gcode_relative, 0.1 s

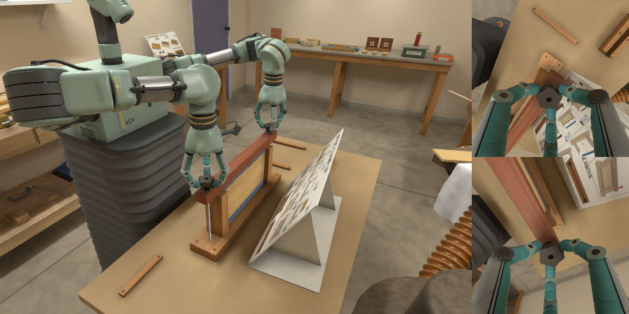R 470 -135 238, 0 0 -100, 55 -84 0, 35, tips 0 -24 146, 23 12 146, -23 13 146. L 471 249 237, 1 0 -100, 45 89 1, 35, tips 0 24 146, 23 -14 146, -22 -11 146. Base. Camera 837 -619 651, -44 75 -50, 86 50 0

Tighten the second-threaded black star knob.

T1 G91 G1 X0.4 Y0.4 Z0.2 A0.0 B0.0 C-10.0 S18.6
T1 M100 (index) -0.9 -0.4 -1.0
T2 G91 G1 X0.2 Y0.1 Z-0.5 A0.1 B0.1 C-10.5 S18.1
T2 M100 (thumb) 0.0 -0.8 -0.9
T2 M100 (index) -0.9 0.7 -1.2
T2 M100 (middle) 2.1 0.3 -1.7
